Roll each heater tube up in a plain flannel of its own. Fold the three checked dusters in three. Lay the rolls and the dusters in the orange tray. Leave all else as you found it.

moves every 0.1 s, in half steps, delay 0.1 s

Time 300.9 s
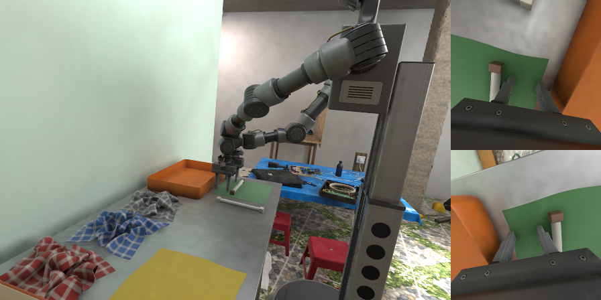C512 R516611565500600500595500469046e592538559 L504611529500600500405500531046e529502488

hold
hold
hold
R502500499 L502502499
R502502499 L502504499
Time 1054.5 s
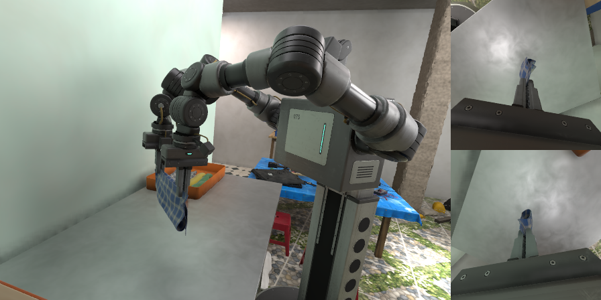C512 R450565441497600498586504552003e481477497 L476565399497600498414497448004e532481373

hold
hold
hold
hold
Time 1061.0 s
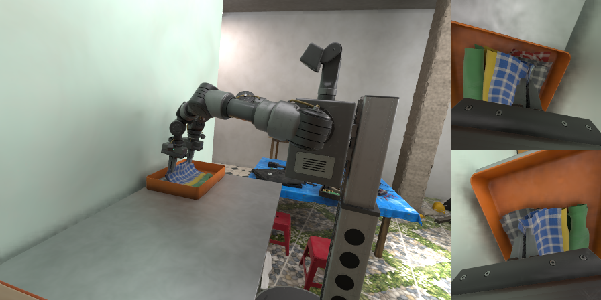C512 R455593575486599504595514471003e525506571 L440593527486599504405486529004e482505474

R482512508503500507500 L481512507502502508500
R483512506503500507500 L483512506503500507500
R484510503502500510500 L485512505504500509500
R484512503502500510500 L484512503504500509500
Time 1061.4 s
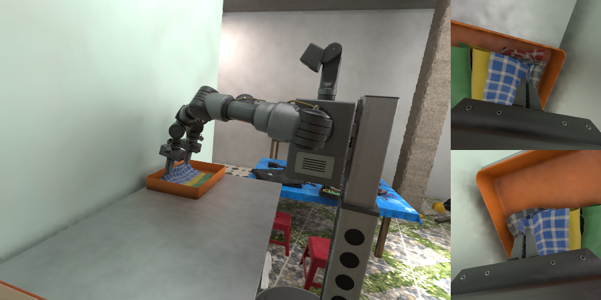C512 R451596576480598506593521471003e525510572 L436596528480598506407479529004e482508474

R486510504502500508500 L487510506502500508500
R489510505503500505500 L489508505501500506500
R489510505503500505500 L490510502503500505500
R490510502501500506500 L490510502503500505500
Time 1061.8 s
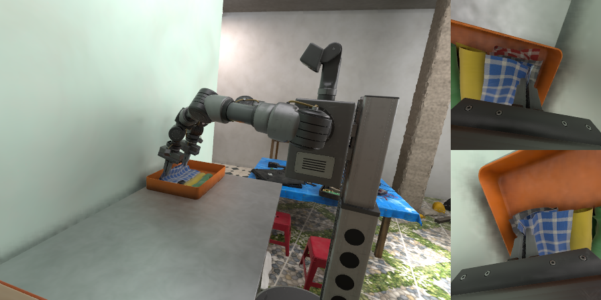C512 R448598577475597508592526472003e525513572 L433598529475597508408474528004e482510474

R492510502501500506500 L490510502
R493510503 L493510503502500504500
R495508503501500502500 L496508502
R496504500501500502500 L497504499
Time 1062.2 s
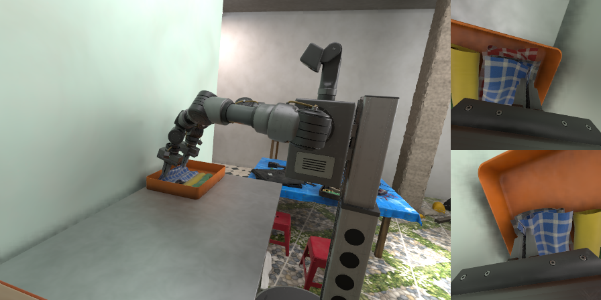C512 R447600578473596508592529472003e525514573 L432600530473596509408471528004e482511475

L497502499501500502500
R500500500
hold
hold
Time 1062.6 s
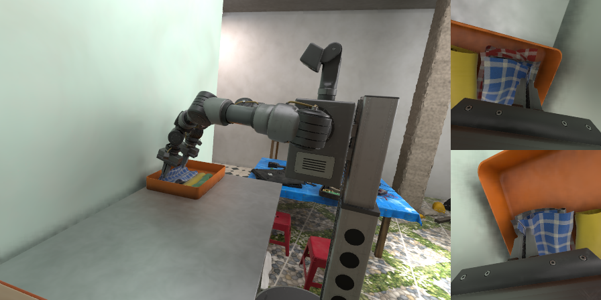C512 R446601578472596508592529472003e525515572 L431601530472596509409471528004e481512474

hold
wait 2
R498500501501500502510 L498500501499500503510
R496500502502500504513 L496500502500500504512
R495500503503500505500 L496500502502500504500
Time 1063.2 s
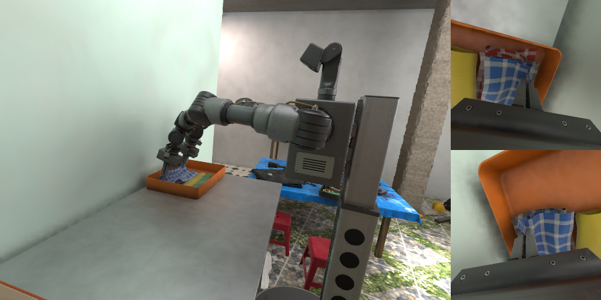C512 R446601578471595509591530472013e525515573 L431601530471595509409469528015e482512475

R494500501503500505508 L495500503502500504506
R494498501501500506500 L492498502503500505500
R494498501500500504505 L494498501503500505506
R493498503502500504500 L494496501
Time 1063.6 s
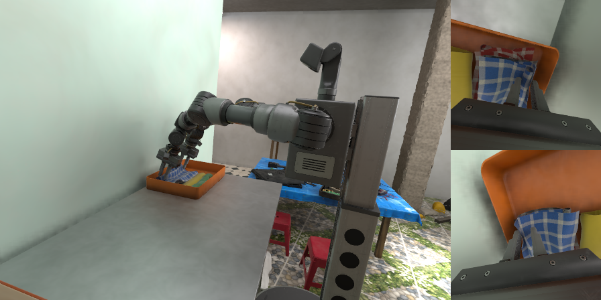C512 R444601578467594510590534473026e526515575 L430601530467594510410466527027e481512474

R492498502502500504506 L495496503500500504505
R494496501503500505500 L495496503501500506500
R496494502 L496496502
R498492501500500504500 L496494500502500504500
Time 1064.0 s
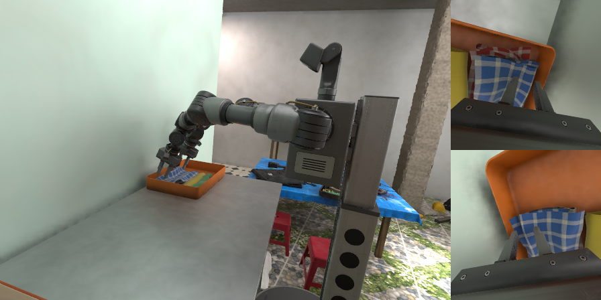C512 R443600579465593511589537473032e526514575 L429600531465593511411463527032e481512474

R498490501500500504500 L496492500502500504500
R498488501502500504500 L498488501502500504500
R498486501502500504500 L501484502502500504500
R500484500 L500482500
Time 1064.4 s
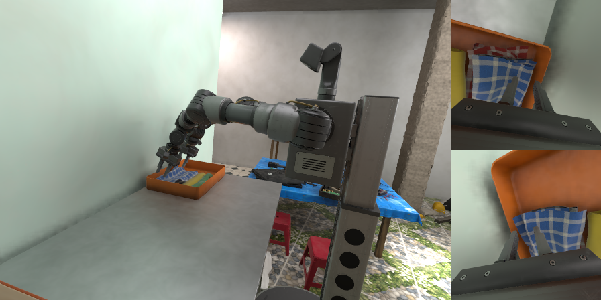C512 R443598579462592512588539473032e527513577 L428598531462592512412461527032e480510473

R500480500501500502500 L500480500501500502500
R504474498 L504476498
R508470498 L507470497
R512464497499500498500 L511462495499500498500
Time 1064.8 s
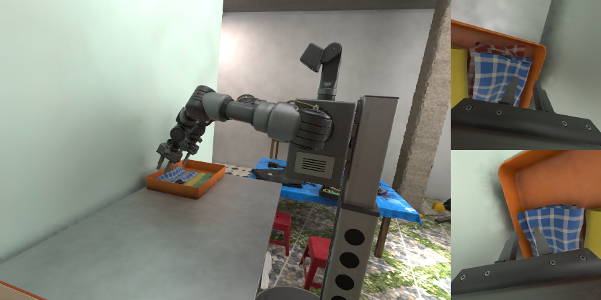C512 R443592579461591512587541474032e528508579 L429593531461591512413459527032e480506471

R515460495498500496500 L515458495498500496500
R517458494498500496500 L517458494498500496500
R517462494498500496500 L517464494498500496500
R514470496 L514470496
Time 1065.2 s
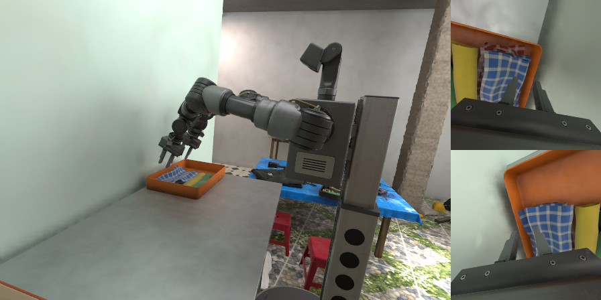C512 R446585578463592511588539473032e530503581 L431585530463592511412461527032e480501469

R509480496 L510480498499500498500
R504490498499500498500
hold
hold
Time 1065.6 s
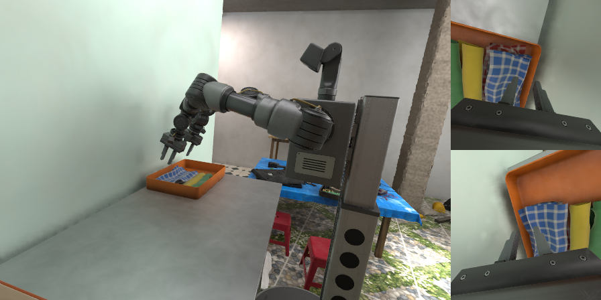C512 R448581577464593511589537473032e531500582 L433581529464593511411462527032e480497468

L500500500
R502498499500500500506 L502498499500500500506
R508492498 L506492495
R516484497500500500511 L513482490500500500512
R527472496e516464517 L523470483499500498500
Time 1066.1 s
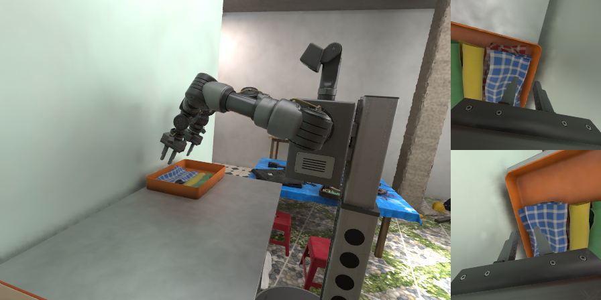C512 R448581577464593511589537473038e531499582 L434581529464593511411463527033e480497467

R538460496501500497506e523456520 L532460474499500498506
R548454494500500496500 L540456468498500496500
R554454493498500496506 L543454465500500496505
R554458493498500496500 L542460463
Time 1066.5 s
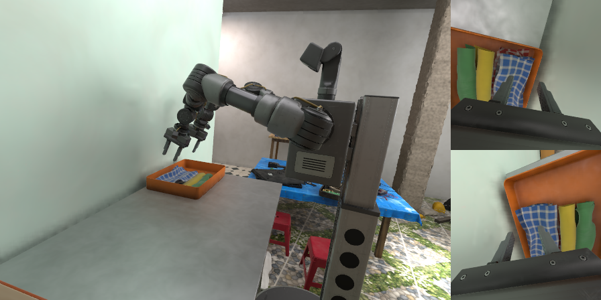C512 R456573576465593511589536473049e536491587 L440573524465593511411464528050e479489461

R552464494498500496504 L544466462498500496505
R554474493498500496500 L546472461
R558478493498500496505 L547478459498500496504
R566480494498500496500 L553480453498498496500e501470460
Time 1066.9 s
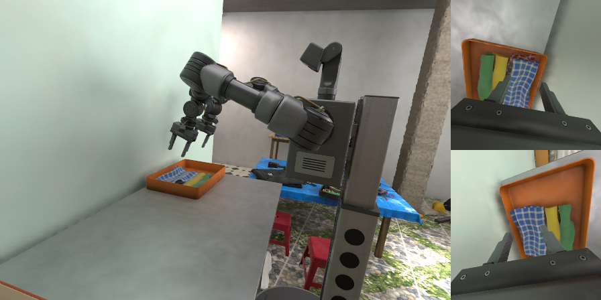C512 R467566575467594510590534473059e543484594 L449566516467594511410465528060e477482452

R573480491498500496504e539470528 L560480448497498495504e508460459
R577482491500500496500 L565480444497500495500e509460456
R582482491499500494504 L565482440498500496505e507464453
R584484490 L566484437498500496500e515454456
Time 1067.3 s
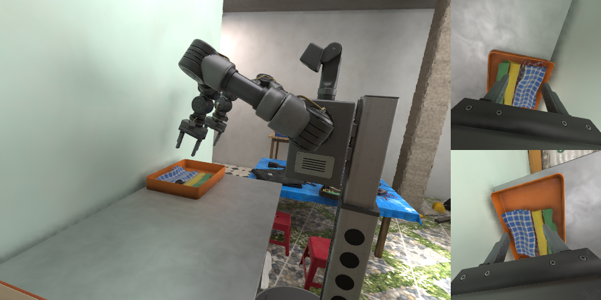C512 R484561573470595510591532472072e554478601 L463561504470595509409468528073e479473440

R582484491497500495505 L565484440497500495504e518454459
R582486491 L566486439497500495500e516464458
R577486491497500495504 L564488442497500495505e512474459
R571488492 L558488445e510478465
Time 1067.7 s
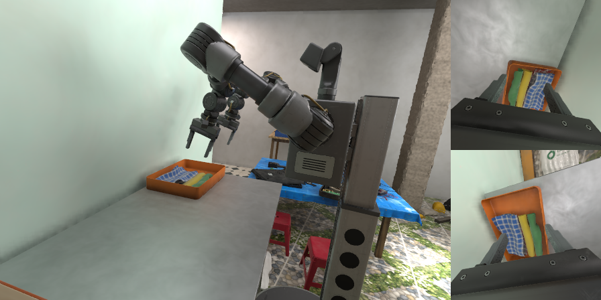C512 R502558571472596508591529472081e563473607 L477558491472596509409471528082e482465431

R565490492500500496505 L552490450497500495504e510480469
R557492494 L544492458
R546494494498500496504 L538494467498500496504
R531496497 L527496477
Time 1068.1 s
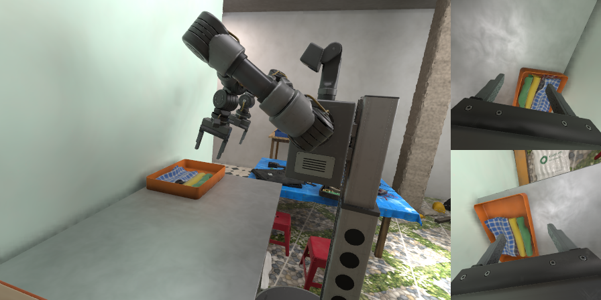C512 R515556570474596508592527472090e569471610 L488556481474596508408473528090e484461425

R519498498 L516498486
R509498500 L507500492
hold
R500500500
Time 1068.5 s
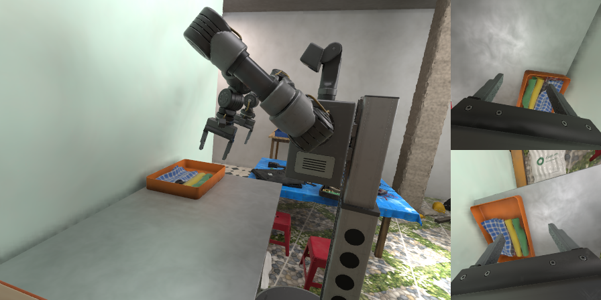C512 R519555569475596508592526472090e571470610 L491555478475597508408474528090e485460424

hold
hold
hold
hold
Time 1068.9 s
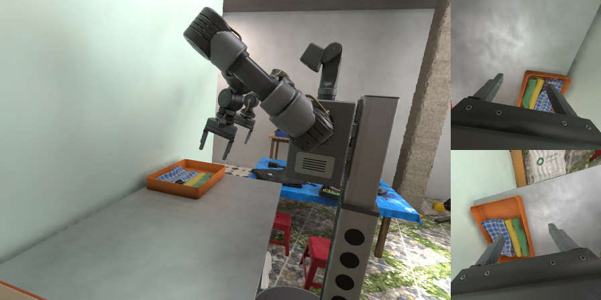C512 R518555569475597508592526472090e571470610 L491555478475597507408474528090e485460424

hold
hold
hold
hold
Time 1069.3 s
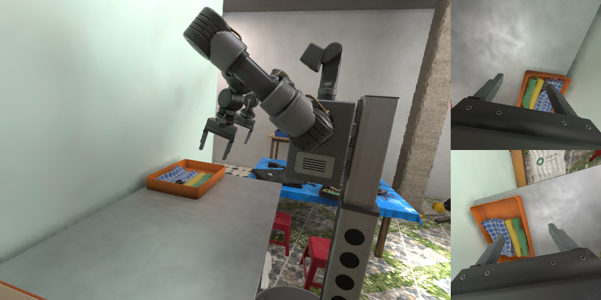C512 R518555569475597508592526472090e571470610 L491555478475597507408474528090e485460424

done
